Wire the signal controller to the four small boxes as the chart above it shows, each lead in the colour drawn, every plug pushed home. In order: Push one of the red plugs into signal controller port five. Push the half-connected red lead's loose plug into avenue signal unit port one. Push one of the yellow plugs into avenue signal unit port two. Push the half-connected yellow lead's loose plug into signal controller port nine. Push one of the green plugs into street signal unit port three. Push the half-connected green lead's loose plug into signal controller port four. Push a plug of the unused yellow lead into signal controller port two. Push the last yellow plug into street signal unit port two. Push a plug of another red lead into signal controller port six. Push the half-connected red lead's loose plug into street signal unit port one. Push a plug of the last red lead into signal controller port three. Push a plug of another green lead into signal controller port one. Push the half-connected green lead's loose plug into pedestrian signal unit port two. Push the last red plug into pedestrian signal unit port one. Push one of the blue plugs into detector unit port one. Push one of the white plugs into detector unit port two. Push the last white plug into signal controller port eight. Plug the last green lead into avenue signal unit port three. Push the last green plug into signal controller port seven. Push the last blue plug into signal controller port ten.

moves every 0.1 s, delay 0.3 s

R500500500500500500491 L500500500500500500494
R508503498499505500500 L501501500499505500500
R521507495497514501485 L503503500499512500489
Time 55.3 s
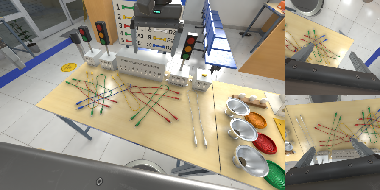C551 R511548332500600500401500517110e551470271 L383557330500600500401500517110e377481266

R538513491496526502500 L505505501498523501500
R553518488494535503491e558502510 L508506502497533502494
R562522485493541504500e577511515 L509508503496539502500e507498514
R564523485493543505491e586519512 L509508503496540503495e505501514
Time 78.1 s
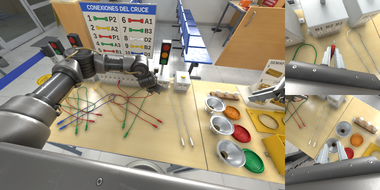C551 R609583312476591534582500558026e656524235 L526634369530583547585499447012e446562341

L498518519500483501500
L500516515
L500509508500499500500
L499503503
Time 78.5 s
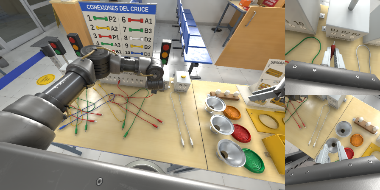C551 R609583312476591535582500558026e655524235 L524639375509583555599500483012e460561339

hold
L500500499
hold
L501500502
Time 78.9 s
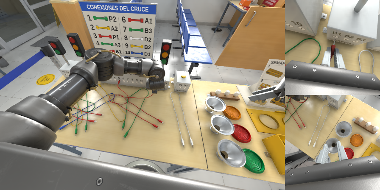C551 R609582312476591534582500558026e656524235 L524641377509583555599500484012e460563339

L501500507500499500500
L502499509
L502499509
L502499509
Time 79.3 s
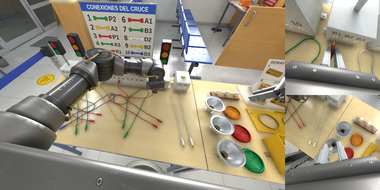C551 R609583312476591534582500558026e656524235 L525641378509583555599500484012e461563338

L501500511
L501500512
L502500514
L502500513
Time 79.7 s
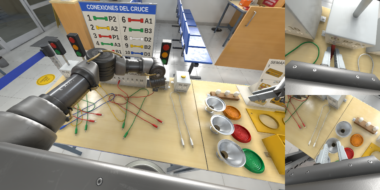C551 R609582312476591535582500558026e656524235 L525641381508583555599500485012e462563338

hold
hold
hold
L500500502
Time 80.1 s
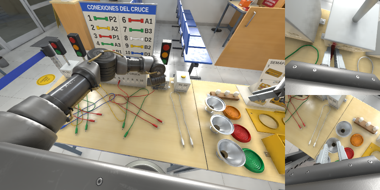C551 R609582313476591535582500558026e656524236 L526641384508584554599500485012e463563338

L499500498
L499500497
hold
hold
hold
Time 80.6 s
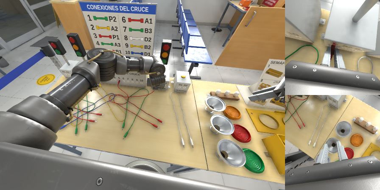C551 R609583312476591534582500558026e655524235 L526641383508583555599500485012e462563338

L500499497499500500513
hold
hold
hold
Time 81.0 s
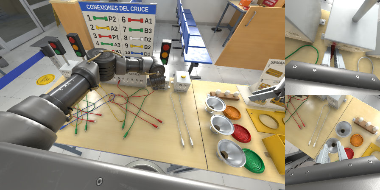C551 R609583312476591534582500558026e656524235 L526641383508583555599500485012e462563338

hold
hold
hold
L499488495
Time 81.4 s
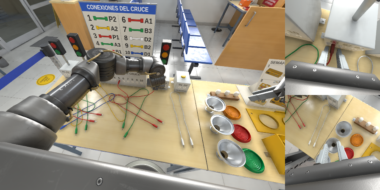C551 R609582312476591535582500558026e656524235 L526641383508583555599500485025e462563338

L497476488
L488467477501498500500e491475504
L476471469500495500500e490463505
L457482480500490500500e484456504
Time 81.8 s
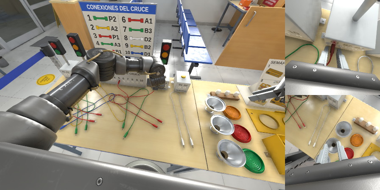C551 R609583312476591534582500558026e656524235 L525638382509583555599500485025e461560338

L439496498499485501500e478458503
L429503510499483501500e472464502
L428505513499482500500e466478502
L428505512499482500500
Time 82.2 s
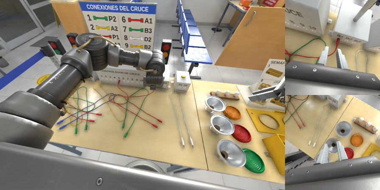C551 R609582313476591535582500558026e655524235 L513629374504583556600500494025e454545341

L430504511499482500500
L431505511499483501500
L430505511499482501500
L430505511500482500500e458501496
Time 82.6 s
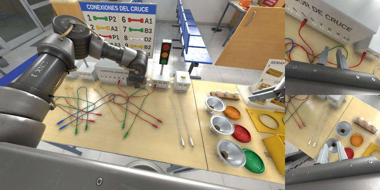C551 R609583312476591534582500558026e656524235 L485631379490583554598499519025e439540341

L430504511500482500500e459500494
L431504511500483500500e461502493
L433505511500483500500e463505492
L440511509500485500500e470508493
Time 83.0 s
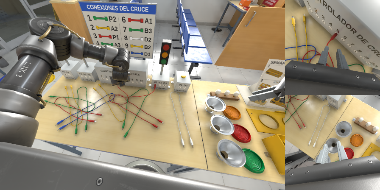C551 R609583312476591534582500558026e656524235 L457633384477584550591499542025e421541340

L451517507500488500500e475516494
L471521504500493500500e487519498
L488519502500497500500e496517501
L498512501
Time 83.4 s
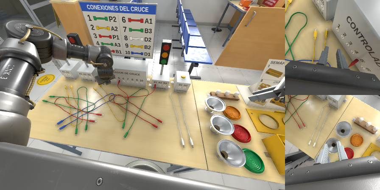C551 R609583312476591535582500558026e656524235 L431636388467584543579500561025e408544337

hold
hold
hold
hold
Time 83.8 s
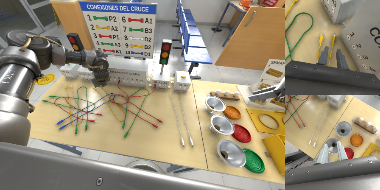C551 R609583312476591534582500558026e656524235 L426643389465584542576500565025e407549337

L494504506502500502500
L489508513504500505500
L485515518506499506500
L485518518507499505500
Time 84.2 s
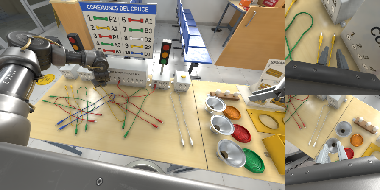C551 R609583312476591534582500558026e656524235 L425643390464583542576500565025e407549337

L488518512505500504500e500522499
L495515505e497520498
L499509500e498513498
L500503500e499502500
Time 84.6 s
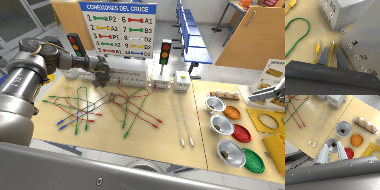C551 R609583312476591534582500558026e656524235 L420650396458577548576500565025e409556338

hold
hold
hold
L500500500500500500475
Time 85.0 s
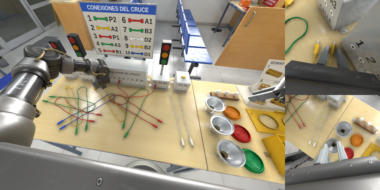C551 R609583312476591534582500558026e656524235 L419652397458577549576500565025e409559337

hold
hold
hold
hold
hold
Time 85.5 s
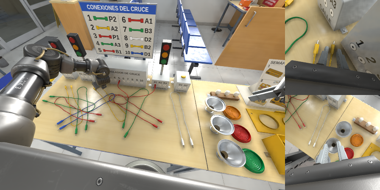C551 R609583312476591534582500558026e656524235 L419652397458577549576500565014e409559337

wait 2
L499487496
L500473492
L503459488500501500500
L512456484500503500500
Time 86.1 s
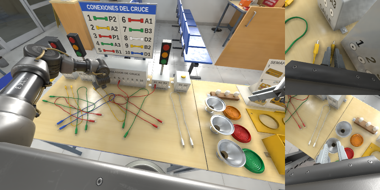C551 R609583312476591534582500558026e656524235 L419651396458577549576500565012e408558337

L534467484500508500500e511474504
L556485485500512501500e535478510
L569497487499515501500e546489513
L572500487499516500500e549491511
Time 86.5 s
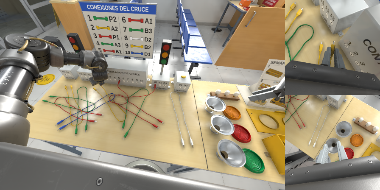C551 R609583312476591534582500558026e656524235 L423636392460576551578499563012e405550336

L571500486500516500500e551490508
L571499485500516500500e552493506
L571499485500516500500e548498503
L572499486500516499500e547501501
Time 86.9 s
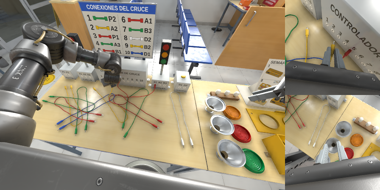C551 R609583312476591534582500558026e655524235 L453634385473576559591500542012e426542341

L572499487500516499500e546502499
L572499486500516500500e544502496
L572499485500517500500e544502494
L572500485500517499500e544504493
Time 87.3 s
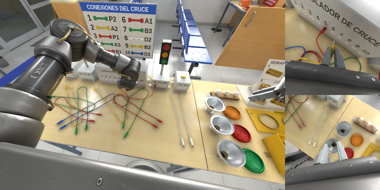C551 R609583312476591534582500558026e655524235 L482634379486576563598500521012e445542341

L572499486501516499500e542502490
L570500487501516499500e539506490
L562507494500514500500e531517492
L550514504500511500500e522520492
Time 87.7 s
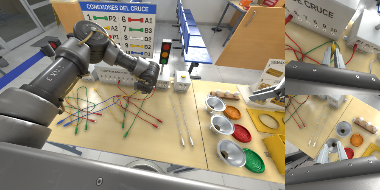C551 R609582312476591535582500558026e656524235 L511633373501576565600500499012e463543338

L530519511500507499500
L513516514
L502510510
hold
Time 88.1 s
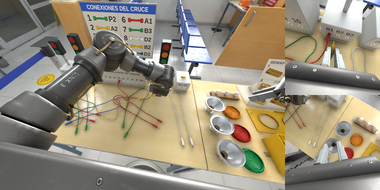C551 R609583312476591535582500558026e655524235 L532638372511576564599501483012e474550335

hold
hold
hold
hold
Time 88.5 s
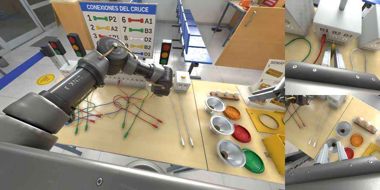C551 R609583312476591534582500558026e656524235 L533641375512576564598500482012e474552335

L501500505
L502500509
L502500510
L501500509
L501500510
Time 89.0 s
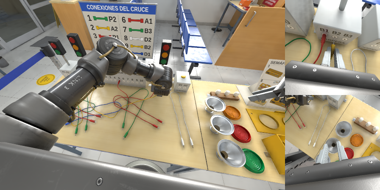C551 R609583312476591534582500558026e656524235 L533641376512576564598500482012e474553335

L501500511
L502500513
L502500514501500500500
L501500513
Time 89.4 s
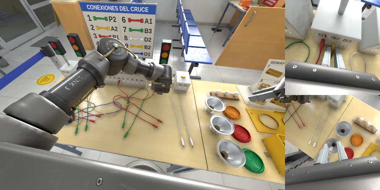C551 R609583312476591535582500558026e656524235 L534641380512576564598500482012e474553335

hold
hold
hold
L500500503
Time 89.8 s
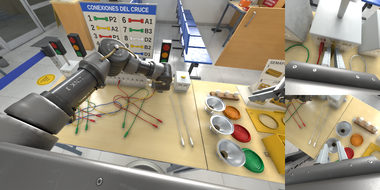C551 R609583313476591535582500558026e656524236 L534641382512577563598500482012e475554335

L499500499
L499500498
hold
hold
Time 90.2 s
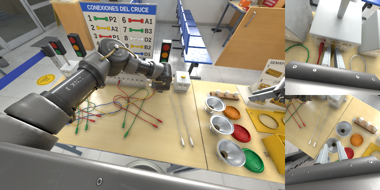C551 R609583312476591535582500558026e656524235 L534641382512576564598500482012e474553335

hold
L500499498500500500513
hold
hold
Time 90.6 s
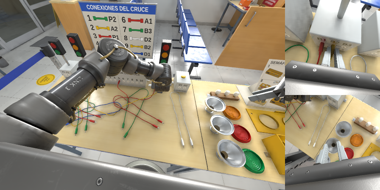C551 R609583312476591534582500558026e656524235 L534641382512576564598500482012e474553335

hold
hold
hold
L499489495
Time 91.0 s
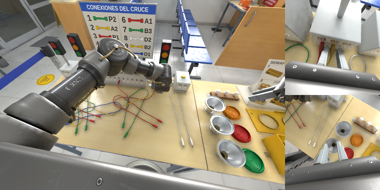C551 R609583312476591534582500558026e656524235 L534641381512575564598500482025e474553335

L496476488
L488468475500498500500
L476470467499495500500e489471502
L456482477498490501500
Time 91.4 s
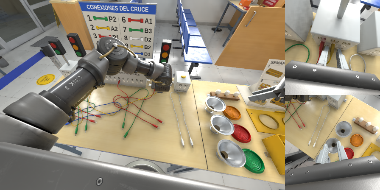C551 R609583312476591534582500558026e655524235 L533637379512575564598500482025e473550335

L439495495498486501500e473484507
L429504505497483501500e467487508
L427505507497482500500e463490508
L427505506497482500500e461493507
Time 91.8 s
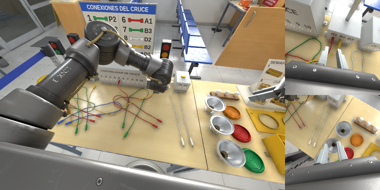C551 R609582313476591535582500558026e655524235 L518628371505576564600500493025e465541338

L427505506497482500500e461491505
L429504506497483500500e462489503
L430504506497483500500e459492502
L429505505497483500500e456495500
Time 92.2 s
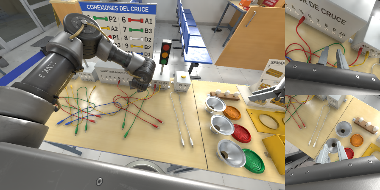C551 R609582312476591534582500558026e656524235 L489630374490579561598499518025e450537340

L429505505498482499500
L429504505498482499500
L431503505498483499500
L431504505497483499500
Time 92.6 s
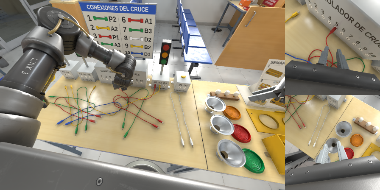C551 R609582312476591534582500558026e656524235 L460632376477581554591499540025e432534340

L432505505498483499500
L440510504498485499500
L451517503499488500500
L470520502499493500500
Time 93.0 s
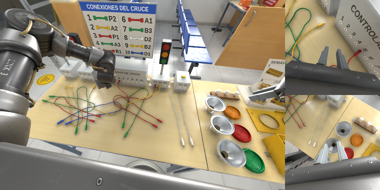C551 R609582312476591535582500558026e656524235 L433634379466583544579500561025e412536337

L488520501e492518499
L498512500e496513500
L500505499
hold
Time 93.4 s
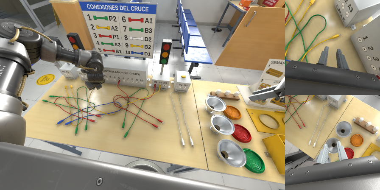C551 R609582312476591534582500558026e656524235 L419641380462584539572500570025e404542335

hold
L498500504500508500500e486506495
L495501508500516500500e471510488
L490503511500524500500e456514478
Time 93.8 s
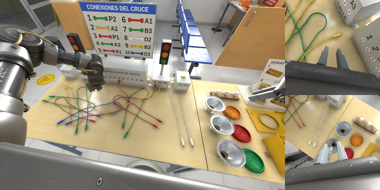C551 R609582312476591534582500558026e656524235 L419642380462584539572500570025e403544336

L488503512501530499500e449510472
L488502513501533499500e447511466
L489501514501534500500e453509467
L489502513500533500500e462509469
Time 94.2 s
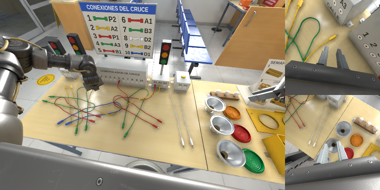C551 R609582312476591534582500558026e656524235 L416643384475584548589500546025e388548328

L489503513500533499500e469505473
L490509511500529499500
L492515509501524499500
L496519504501515499500e494517493
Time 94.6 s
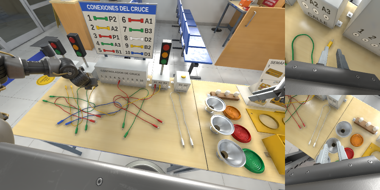C551 R609582312476591534582500558026e656524235 L411644389499584554600501502025e373551317

L498517502e497516496
L500511500500502500500e499512498
L501504500500501500475e500503500
hold
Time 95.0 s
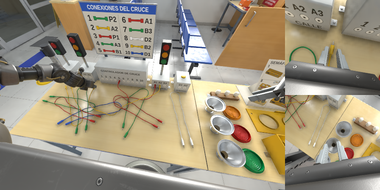C551 R609582312476591534582500558026e656524235 L409651392511584553598500479025e370556314

hold
hold
hold
hold
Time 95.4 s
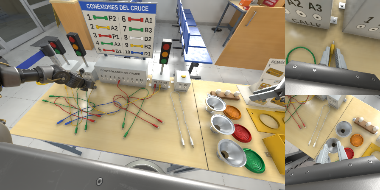C551 R609582312476591535582500558026e655524235 L409651392512584553598500478012e370557314

hold
hold
hold
hold
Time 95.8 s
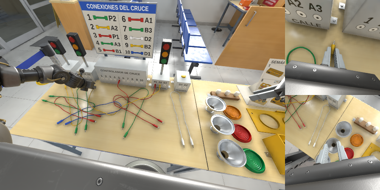C551 R609582312476591534582500558026e656524235 L409651392512584553598500478012e370557314

L500487500
L501473500
L506458499
L515455496500499500500
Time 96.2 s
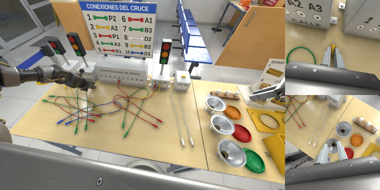C551 R609582312476591534582500558026e656524235 L409650392512584553598500478012e370556313

L535468493
L555486490500499500500e522489523
L568497488
L570499488500499500500
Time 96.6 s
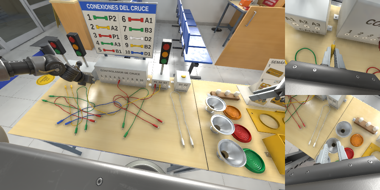C551 R609582313476591535582500558026e656524235 L416634391512584554598500479012e369549313

L569500487
L567499487500499500500e551497535
L567498487500498500500e558496534
L568499487e563497531
